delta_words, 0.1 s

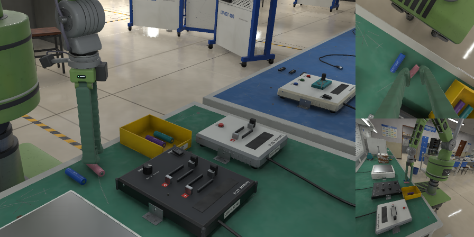R -195 469 776, 0 100 0, 0 0 100, 25. Camera 519, 1 44 90, 100 -3 0

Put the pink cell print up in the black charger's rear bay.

R left 2 away 1 cw 16
